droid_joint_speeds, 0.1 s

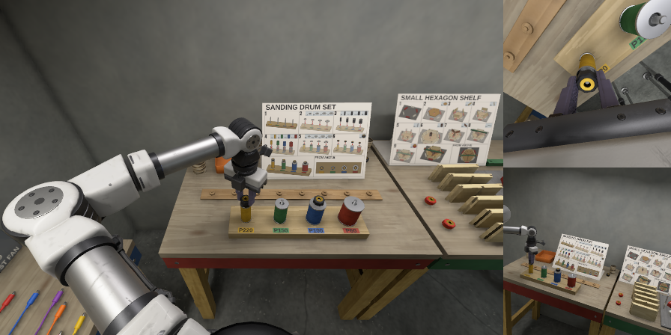R joints -60 97 88 115 83 89 -24, 687 17 131, 0 1 -100, -51 -86 0, 29. Torso joints 674. Base. Head 0 41. Camera 255 -1 633, 75 0 -66, 0 -100 0

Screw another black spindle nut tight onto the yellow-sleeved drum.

[0.02, -0.07, -0.04, -0.03, 0.05, 0.06, 1.98, 1.00, 0.000, 0.000, 0.000, 0.00, 0.00, 0.00]
